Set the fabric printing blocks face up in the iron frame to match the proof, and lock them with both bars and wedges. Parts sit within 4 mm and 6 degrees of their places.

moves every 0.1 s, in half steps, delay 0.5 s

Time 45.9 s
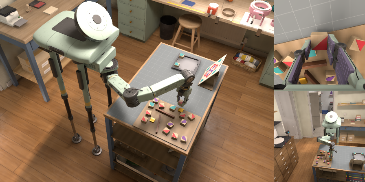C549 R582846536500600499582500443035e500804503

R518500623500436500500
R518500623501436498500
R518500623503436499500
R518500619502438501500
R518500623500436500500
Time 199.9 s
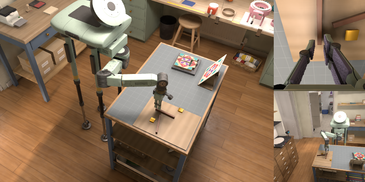C549 R543847522500600500449500414020e454797532

R500516500
R500510500
hold
hold
R500500500500500500487
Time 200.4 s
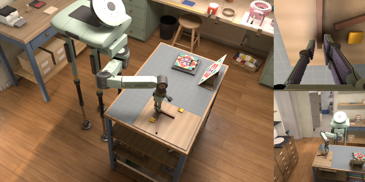C549 R543854522500600500449500414020e454800531

hold
hold
hold
hold
hold
hold
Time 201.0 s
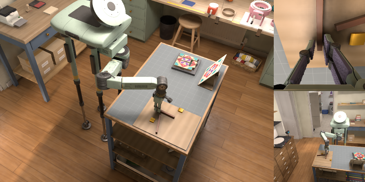C549 R543855522500600500449500414020e454800531

hold
R507494509500494500500
R517484523500488500500
R535468544500480500500
R549456564500470500500
R561464581500462500500
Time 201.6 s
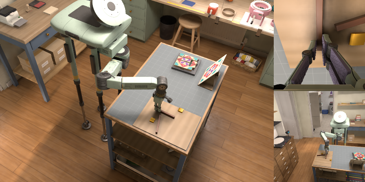C549 R543855522500600500449500414011e454800531

R570476590503458499500
R572490591502458501500
R574496596500456500500
R571500593501456498500
R571500593501456498500
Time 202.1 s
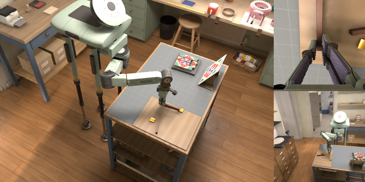C549 R554847536500600499470499405011e464796531

R573500594501456498500
R573500594501456498500
R571500593501456498500
R571500593501456498500
R573500594500456500500
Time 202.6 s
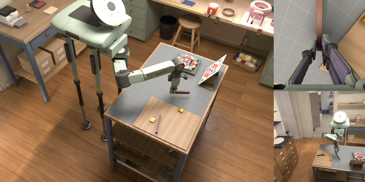C549 R573846561500600500511500401011e489796532

R571502593500456500500
R571500593501456498500
R572500591501456498500
R573500594501456498500
R570502590501458498500
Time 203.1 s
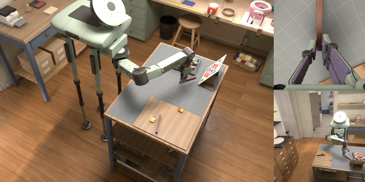C549 R591846584499600500547500412011e511796539

R566500583501462498500
R557502573501466498500
R538512549501476498500
R524520528501486496500
R513516511
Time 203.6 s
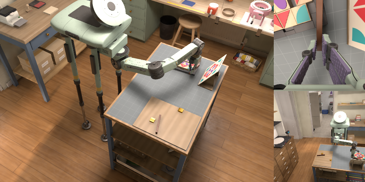C549 R613846612499600500581501441011e540800561

hold
R498500499500500500500
hold
hold
R499506497
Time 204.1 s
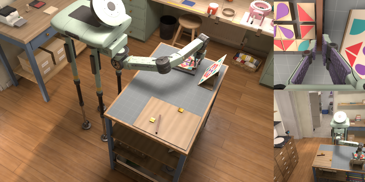C549 R622849624500600500591500458011e550803572

R499512496
R499514497
R496510501
R490506503
R485504505
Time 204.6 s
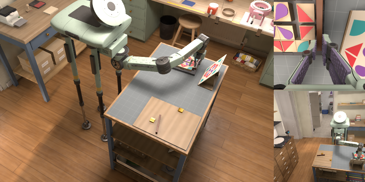C549 R622849624500600500591500459011e550803572

R485502507
R487500506
R488500504
R490500503
R494500504499498502500
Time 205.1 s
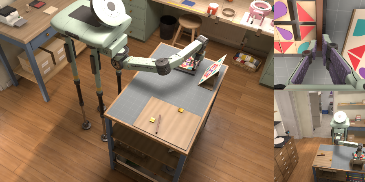C549 R620851624501600501591500458012e549804570

hold
R498500499
R499500496497500501500
R501500498492500504500
R504500501490500505500
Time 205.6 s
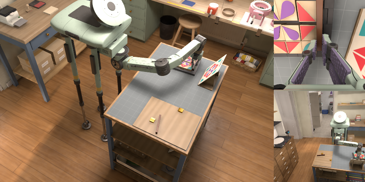C549 R617852626500600500591500459011e548803569

R504500506490500505500
R502500505490500503500
R502500507
R502500505497500501500
hold
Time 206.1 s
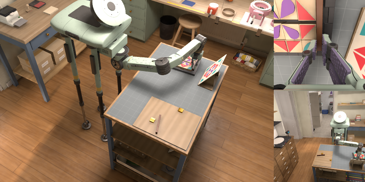C549 R618852626497600495591500459011e549803572

hold
hold
R500500500500500500510
R500500500500500500506
hold
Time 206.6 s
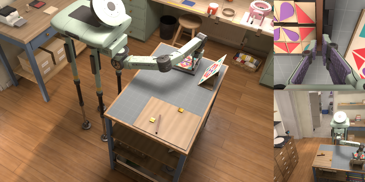C549 R618852627495599491591500459011e551802576

hold
hold
hold
R493496489
R485490476
R472480452501498498500
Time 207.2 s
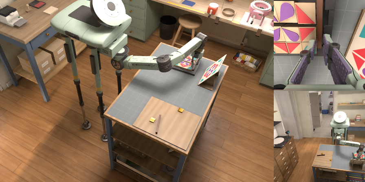C549 R618852627495599491591500459018e551802576

R460476433503496499500
R448480414502496501500
R442486401502496501503
R439492398502496501500
R440498400502494501500
R439500396502494501500
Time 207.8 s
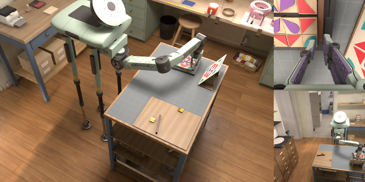C549 R614849619497600491592499460018e545800566

R437500395502496501500
R438500400502496501500
R439502398502494501500e413522446
R439500396502494501500
R439500396502496501500
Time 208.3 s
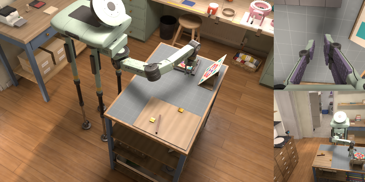C549 R598846593498600493593499464021e523799544

R439500398502496501500
R440500400502496501500e409492483
R440500400502496501500e412486490
R440500400502494501500e420502491
R440500398502494501500
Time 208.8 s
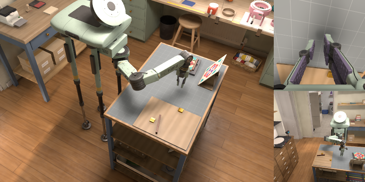C549 R581846565499600495595499469021e499804531

R440500398502496501500
R440500400502496501500e434486506
R438500400502496501500e440484508
R443498408500496500500e454500505
R455502425500496500500e468512501
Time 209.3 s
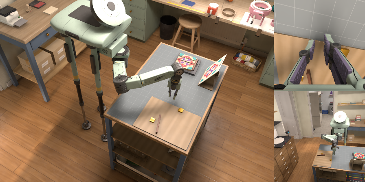C549 R566846541499600497596500473021e479804527

R469506444500496500500e478508501
R482506468500498500500
R493504485
hold
hold
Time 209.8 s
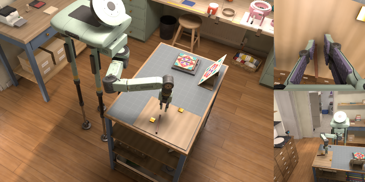C549 R550846514500600500597500477021e463805528

hold
hold
R500510500
R500522500
R500530500
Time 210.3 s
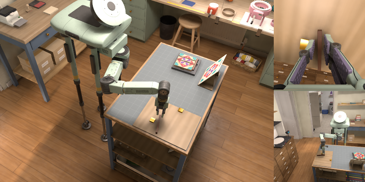C549 R545847505500600500598500478021e460806528

R500530500
R500522500
R500514500
R500508500
R500506500
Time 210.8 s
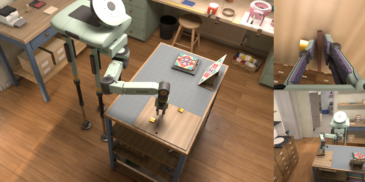C549 R545850505500600500598500478021e459808528

hold
R500500500500500500486
hold
hold
hold
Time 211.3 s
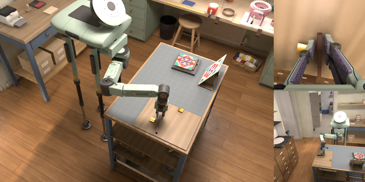C549 R545854505500600500598500478021e459810527

hold
hold
hold
hold
R507494511500506500500
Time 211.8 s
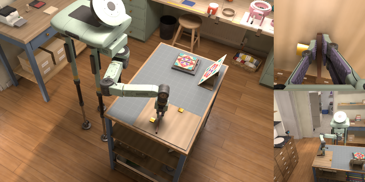C549 R545855505500600500598500478012e459810527

R515484524500512500500
R528468548500520500500
R537456570500530500500
R549462589500540500500
R555478598500544500500
R557490603500546500500
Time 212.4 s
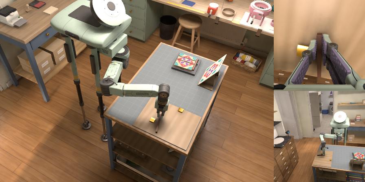C549 R546853508500600500596500474011e460809527

R558496605502548501500
R558500605503548499500
R556500605501548498500e568494505
R555500602501548498500e572500506
R555500602500548500500e581502512
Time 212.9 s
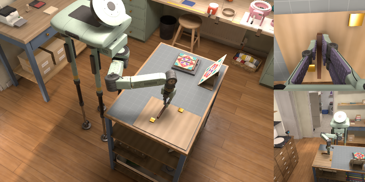C549 R559846531499600499581500442011e470799529

R555500602500546500500e586506515
R557500603501546498500e587498524
R557500603501548498500e590506528
R558500605500548500500e591500536
R558500601500548500500e588498544
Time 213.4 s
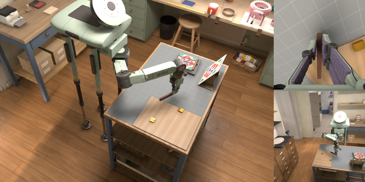C549 R575846560499600500547500412011e490796532

R557500603501548498500e590508547
R556500605501548498500e585504553
R554502600501546498500
R550500592501542498500
R542500579501536498500e557504554
